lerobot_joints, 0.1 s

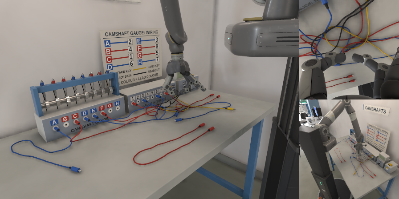R joints 13 53 -31 125 65 27 39, 346 -278 945, -5 -2 -100, -86 -51 5, 15, tips 0 -20 158, 30 125 157, 0 18 160, -30 125 157. Torso joints 985. Base. Camera 230 698 1255, 25 -91 -33, -97 -25 -4
{"j1.pos": 13.4, "j2.pos": 53.4, "j3.pos": -30.8, "j4.pos": 124.8, "j5.pos": 64.6, "j6.pos": 27.0, "j7.pos": 38.6, "grip.pos": 10, "thumb_x.pos": 0.0, "thumb_y.pos": -20.1, "thumb_z.pos": 157.9, "index_x.pos": 30.3, "index_y.pos": 124.7, "index_z.pos": 156.9, "middle_x.pos": 0.0, "middle_y.pos": 18.0, "middle_z.pos": 160.2, "ring_x.pos": -30.3, "ring_y.pos": 124.6, "ring_z.pos": 157.1, "t1.pos": 984.9, "forward.pos": 0.0, "left.pos": 0.0, "turn_left.pos": 0.0}

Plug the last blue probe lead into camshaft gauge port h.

{"j1.pos": 10.6, "j2.pos": 54.7, "j3.pos": -32.4, "j4.pos": 126.3, "j5.pos": 71.3, "j6.pos": 29.4, "j7.pos": 52.5, "grip.pos": 10, "thumb_x.pos": 0.0, "thumb_y.pos": -19.9, "thumb_z.pos": 158.0, "index_x.pos": 30.3, "index_y.pos": 124.7, "index_z.pos": 157.0, "middle_x.pos": 0.0, "middle_y.pos": 18.6, "middle_z.pos": 160.3, "ring_x.pos": -30.3, "ring_y.pos": 124.0, "ring_z.pos": 157.9, "t1.pos": 984.8, "forward.pos": 0.0, "left.pos": 0.0, "turn_left.pos": 0.0}
